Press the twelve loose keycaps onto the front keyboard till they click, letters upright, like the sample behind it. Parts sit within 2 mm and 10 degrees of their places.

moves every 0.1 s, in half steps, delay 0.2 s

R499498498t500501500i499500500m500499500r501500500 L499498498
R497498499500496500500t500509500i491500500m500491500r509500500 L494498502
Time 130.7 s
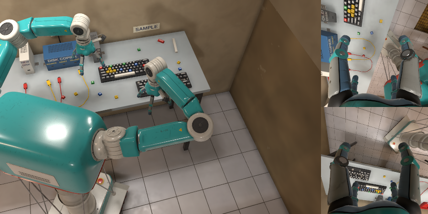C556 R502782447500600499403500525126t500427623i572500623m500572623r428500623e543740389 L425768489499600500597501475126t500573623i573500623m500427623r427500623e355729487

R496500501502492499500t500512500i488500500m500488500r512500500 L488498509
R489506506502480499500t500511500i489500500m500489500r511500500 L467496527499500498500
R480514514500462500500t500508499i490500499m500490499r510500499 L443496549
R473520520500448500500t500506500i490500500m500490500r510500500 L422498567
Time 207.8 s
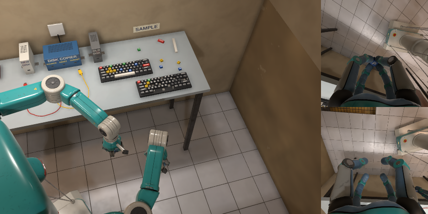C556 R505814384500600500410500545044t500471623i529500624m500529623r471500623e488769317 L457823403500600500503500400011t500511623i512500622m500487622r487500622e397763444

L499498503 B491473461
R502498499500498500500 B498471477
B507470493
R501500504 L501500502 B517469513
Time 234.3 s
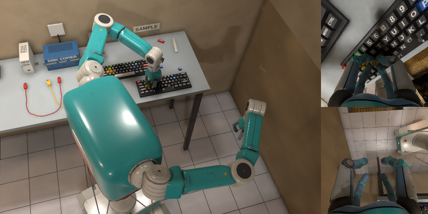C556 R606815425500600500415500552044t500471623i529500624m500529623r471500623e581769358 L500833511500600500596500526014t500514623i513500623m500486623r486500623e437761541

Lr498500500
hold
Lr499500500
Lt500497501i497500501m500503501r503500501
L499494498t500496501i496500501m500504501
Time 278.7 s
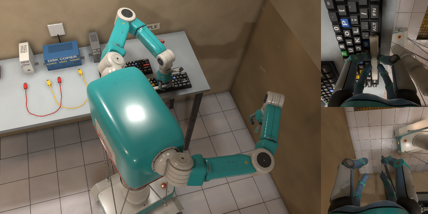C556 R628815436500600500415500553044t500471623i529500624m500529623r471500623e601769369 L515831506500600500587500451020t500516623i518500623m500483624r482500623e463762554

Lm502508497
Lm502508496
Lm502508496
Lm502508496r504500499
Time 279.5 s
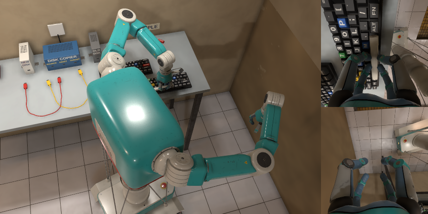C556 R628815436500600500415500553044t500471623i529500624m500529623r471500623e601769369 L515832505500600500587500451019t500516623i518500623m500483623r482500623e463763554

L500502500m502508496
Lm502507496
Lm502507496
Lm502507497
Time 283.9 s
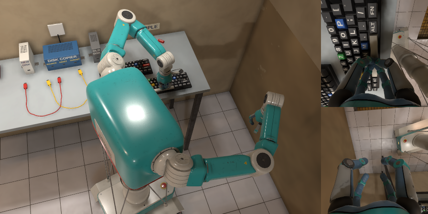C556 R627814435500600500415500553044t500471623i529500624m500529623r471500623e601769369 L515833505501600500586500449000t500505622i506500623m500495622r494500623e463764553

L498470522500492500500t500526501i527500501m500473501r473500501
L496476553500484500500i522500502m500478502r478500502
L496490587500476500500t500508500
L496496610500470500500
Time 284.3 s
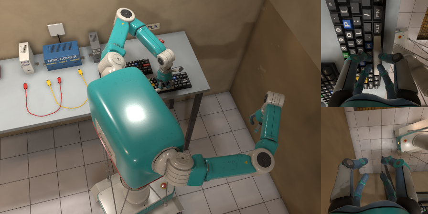C556 R628814436500600500415500553044t500471623i529500624m500529623r471500623e601769369 L515830508500600500587500452035t500526623i523500623m500477623r477500623e461762554

L496496617500466500500
L496498621500466500500
L496498623500466500500
L496498623502466499500e484488497
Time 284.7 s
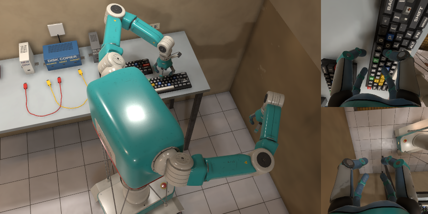C556 R628814436500600500415500553044t500471623i529500624m500529623r471500623e601769369 L514829530500600500596500472053t500534623i533500623m500467623r467500623e449756554

L496498621502466499500e497490499
L496498621502464499500e503504501
L496496621500464500500e511514502
L494498617500466500500e522514502
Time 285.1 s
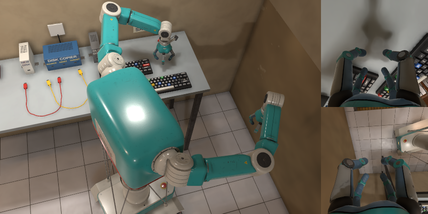C556 R628815436500600500415500553044t500471623i529500624m500529623r471500623e601769369 L514830557500600500600500497054t500534623i533500623m500466623r467500623e445754554

L496498610502470499500
L497498591502476499500
L497498567502480499500
L498496541502488499500
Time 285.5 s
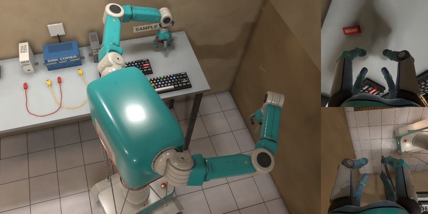C556 R628815436500600500415500553044t500471623i529500624m500529623r471500623e601769369 L513829583500600499597500523054t500534623i533500623m500466623r467500623e450757554

L498496518500494500500
L498498505
L498498501
hold
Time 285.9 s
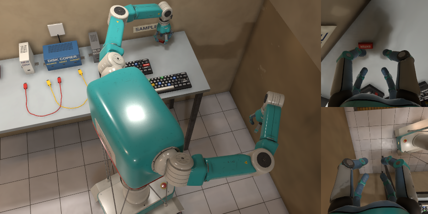C556 R628815436500600500415500553044t500471623i529500624m500529623r471500623e601769369 L513829593500600499595500532054t500534623i533500623m500466623r467500623e455759554

hold
hold
L497516499
L497534497
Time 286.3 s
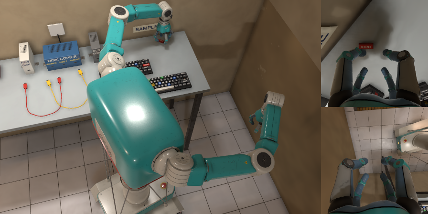C556 R628815436500600500415500553044t500471623i529500624m500529623r471500623e601769369 L513829593500600500595500533054t500534623i533500623m500466623r467500623e455759554

L497536497
L499526498
L499514498
L499504498
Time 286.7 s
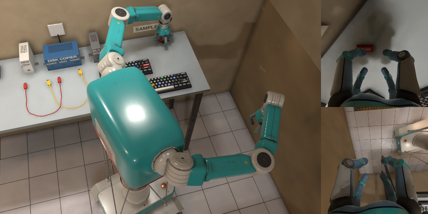C556 R628815436500600500415500553044t500471623i529500624m500529623r471500623e601769369 L513835593500600500595500533054t500534623i533500623m500466623r467500623e455762554

L500500494
L501500485
L502500471
L503500463
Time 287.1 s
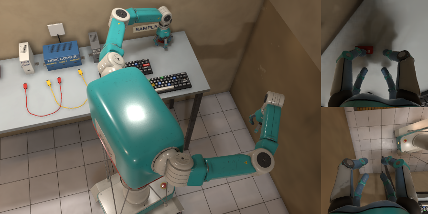C556 R628814436500600500415500553044t500471623i529500624m500529623r471500623e601769369 L513837593500600500595500533054t500534623i534500623m500466623r467500623e456763554

L504500458
L504500458
L503500467
L501498478
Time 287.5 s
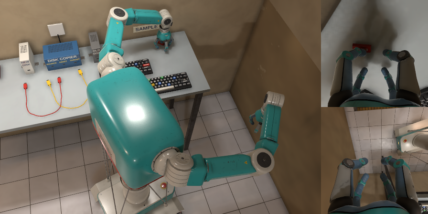C556 R628815436500600500415500553044t500471623i529500624m500529623r471500623e601769369 L514837586500600500595500532054t500534623i534500623m500466623r467500623e453762554

L498490488
L497480497
L493466515
L488460532
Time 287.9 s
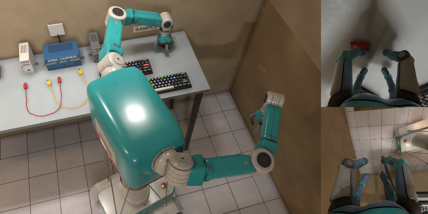C556 R628815436500600500415500553044t500471623i529500624m500529623r471500623e601769369 L515837581500600500595500533054t500534623i534500623m500466623r467500623e451761554

L486468537
L486482533
L492490518
L498496505
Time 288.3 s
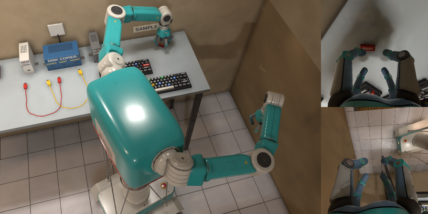C556 R628815436500600500415500553044t500471623i529500624m500529623r471500623e601769369 L513830586500600500595500533054t500534623i534500623m500466623r467500623e451758554

hold
hold
hold
L498498505502504499500
L495502510502508499500
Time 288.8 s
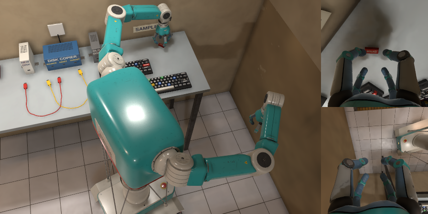C556 R628815436500600500415500553044t500471623i529500624m500529623r471500623e601769369 L512830589500600500595500533054t500534623i534500623m500466623r467500623e451758554

L494512513500508500500
L494520513500506500500
L496526508500504500500
L497528503
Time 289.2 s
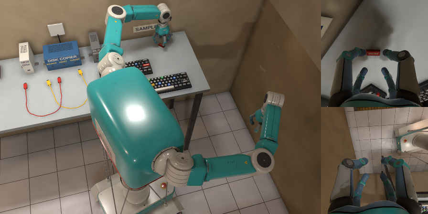C556 R628815436500600500415500553044t500471623i529500624m500529623r471500623e601769369 L511831591500600500596500529054t500534623i534500623m500466623r467500623e452759554

L498528501
L497526499
L499516498
L499506498
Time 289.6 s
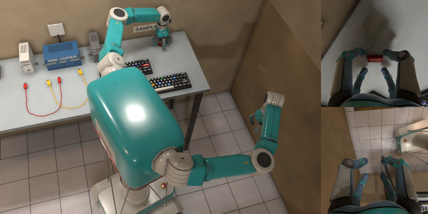C556 R628815436500600500415500553044t500471623i529500624m500529623r471500623e601769369 L511838592500600500596500527054t500534623i534500623m500466623r467500623e453763554

L500502500
hold
L499502498
hold
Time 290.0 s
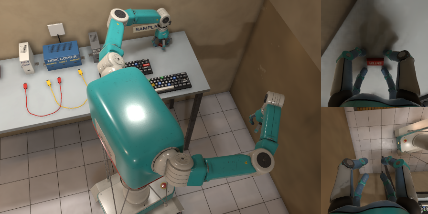C556 R628814436500600500415500553044t500471623i529500624m500529623r471500623e601769369 L511840592500600500596500527054t500534623i533500623m500466623r467500623e454764554

Lt500496500i496500500m500504500r504500500
Lt500488500i488500500m500512500r512500500
Lt500488500r512500500
Lt500488500i488500500m500512500r512500500
Lt500489500i488500500m500512500r512500500
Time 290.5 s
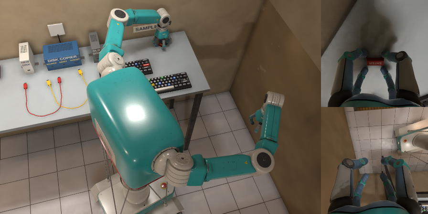C556 R628815436500600500415500553044t500471623i529500624m500529623r471500623e601769369 L511840592500600500596500527041t500527623i528500623m500471623r472500623e454764554

Lt500495500i495500500m500510500r505500500
Lt500497500i495500500m500505500r503500500
Lt500497498i497500498m500503498r505500498
Lt500493497i492500497m500506497r509500496
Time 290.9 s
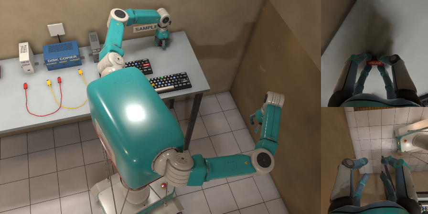C556 R628815436500600500415500553044t500471623i529500624m500529623r471500623e601769369 L511840592500600500596500527021t500517624i518500623m500482623r482500624e454764554

hold
Li493500497
Lt500495498r508500497
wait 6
L498482501
L499462498500502500500
L502448493500508500500
L506450483500516500500
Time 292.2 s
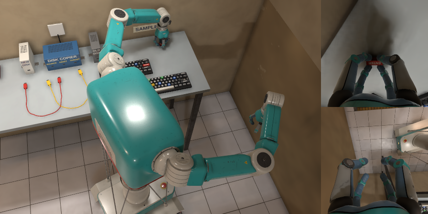C556 R628815436500600500415500553044t500471623i529500624m500529623r471500623e601769369 L511838592500600500596500527021t500516623i517500623m500482623r482500623e454763554

L518466461500536500500
L527484441502558499500
L534494426500572500500
L538496418500580500500e513494501
